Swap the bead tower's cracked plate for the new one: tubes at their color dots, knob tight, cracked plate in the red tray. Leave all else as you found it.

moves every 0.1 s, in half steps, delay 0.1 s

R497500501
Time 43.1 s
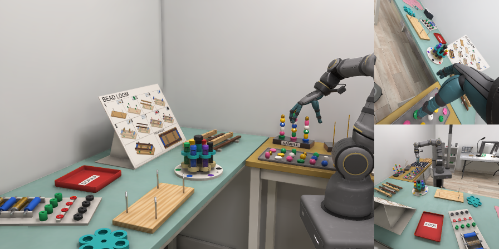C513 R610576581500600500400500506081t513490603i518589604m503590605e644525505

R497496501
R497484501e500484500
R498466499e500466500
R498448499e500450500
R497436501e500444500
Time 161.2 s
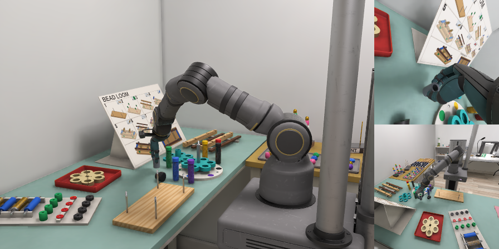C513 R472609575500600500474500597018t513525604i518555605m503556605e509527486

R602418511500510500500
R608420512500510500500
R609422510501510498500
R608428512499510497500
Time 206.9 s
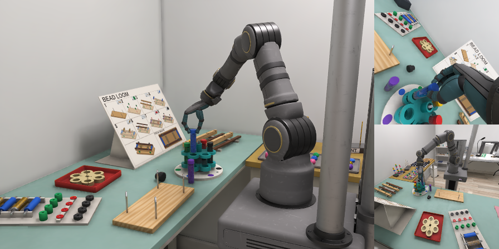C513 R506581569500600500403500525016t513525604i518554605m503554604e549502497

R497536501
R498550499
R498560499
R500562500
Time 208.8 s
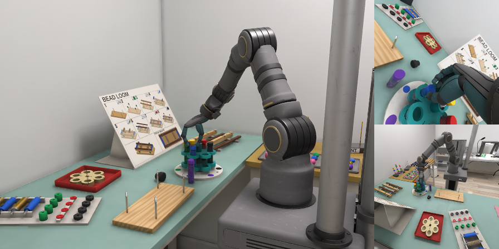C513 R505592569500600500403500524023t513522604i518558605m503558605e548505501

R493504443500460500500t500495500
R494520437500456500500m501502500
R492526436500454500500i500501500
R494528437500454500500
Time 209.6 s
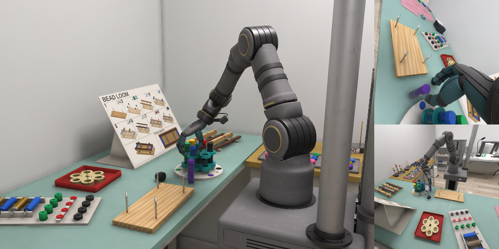C513 R503597551500600500403500476034t512516604i518563605m504563605e548504499

R499502497
hold
hold
R500514500
R500526500
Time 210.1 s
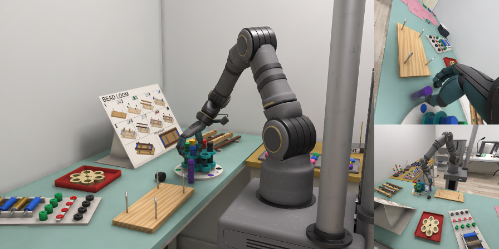C513 R503597550500600500404500471034t512516604i518563605m504563605e547504500

R500534500
R499532502
R499522502
hold
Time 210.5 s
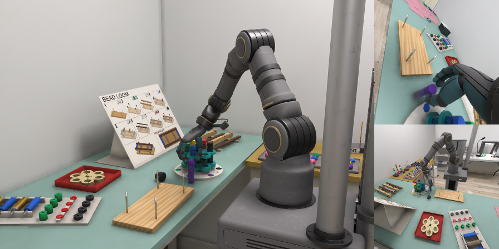C513 R504602550500600500404500472034t512516604i518563605m504563605e546506502

R500504500
hold
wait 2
Rt500504500i499496500m500496500
hold
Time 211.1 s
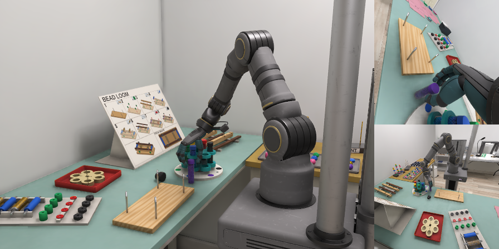C513 R504604550500600500404500472034t512516604i518563605m504563605e546507503

Ri500496500m500496500
Rt500504500i500496500m500496500
Ri500496500m500496500
Ri500496500m500496500
Rt500503500i500497500m500497500
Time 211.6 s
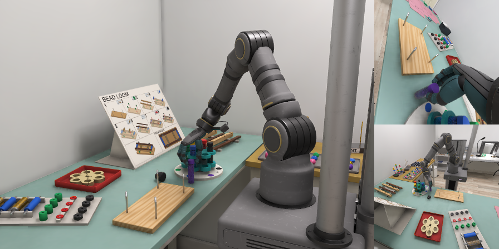C513 R504604550500600500404500472023t513521604i518557605m504557605e546507503

Rt500503500
Rt500501500m499500500
Rt500505499i500496499m500499500
Rt501510498i500493498m500497499
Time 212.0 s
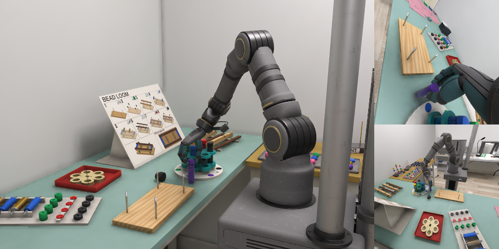C513 R504604550500600500404500472020t513522604i518555605m504555605e546507503

Rt501512497i500492498m500496499
R500492500t501510498m500495499
R500482500t501508498i499494498m500496499
R499462502500494500500
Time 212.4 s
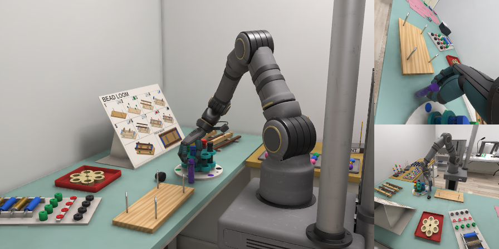C513 R504603550500600500404500472017t513524604i518553605m503554605e546506503

R500438504500484500500
R508416514500474500500t500507498i500495499m500497499
R520400530500468500500t500509498i500494499
R535400549500466500500t500510497i500493498m500496498
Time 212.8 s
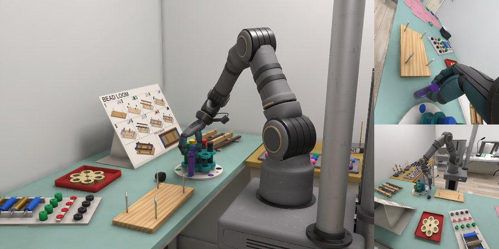C513 R504595551500600500406500465017t513524604i517553605m503554605e547505501

R545406568500464500500t501511497i500492498
R552430579500464500500i500493498
R555460583500466500500t501510497m501497499
R546494569500466500500t501509497i499494498
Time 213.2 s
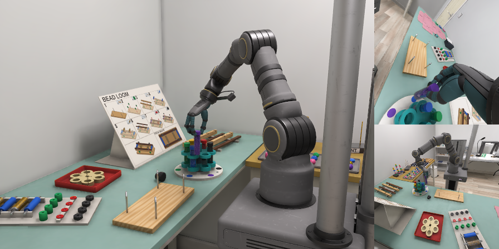C513 R510579560500600500416500446017t513524604i518553605m503553605e548507505

R530520544500466500500t501509498
R515530522501472498500
R505522507500482500500
hold
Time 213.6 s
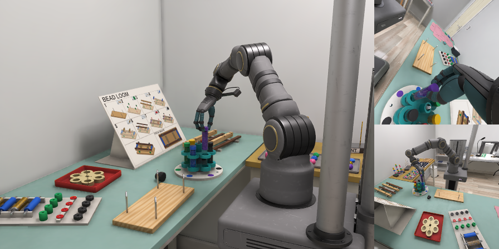C513 R517580570500600500428500431017t513523604i518553605m504554605e548516515

R500500500500498500500
hold
Rt501509498
R498502499t501508498i500495499
R497510498
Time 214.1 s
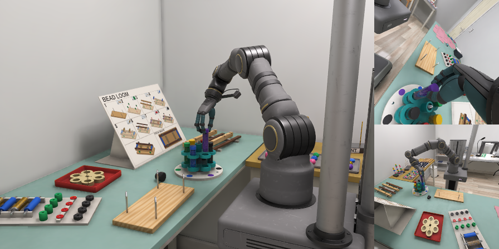C513 R517581570500600500430500429017t513523604i518553605m504554605e548517516

R497520498
R497536498t500507498m500498499
R498550499i499496498
R500560500t500506498
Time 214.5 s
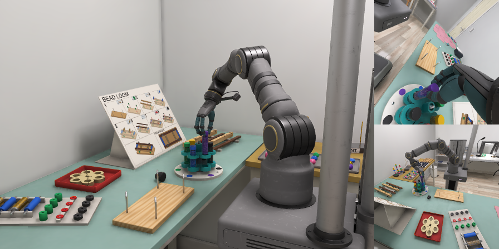C513 R517584570500600500430500429017t513523604i518553606m504554605e548518516

R500560500
R500550500t501510497i500494498m500497499
R500536500t501513497i500492498m500496499
R500522500
